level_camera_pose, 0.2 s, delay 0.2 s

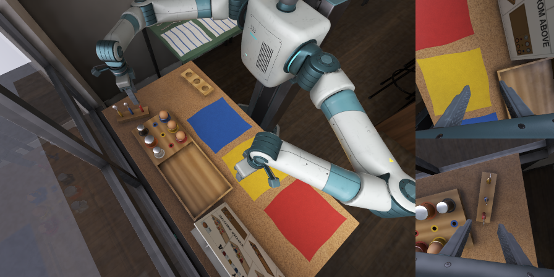R -353 740 571, 0 100 0, -27 0 96, 60. L 147 724 191, -1 100 0, -85 0 -52, 66. Base. Camera 892, 0 91 42, 100 1 0
R412685393500600500473500596060 L537681298499600500415500448066 B500500500

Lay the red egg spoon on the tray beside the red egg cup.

R411686392500600500473500596060 L536682297499600501415500448066
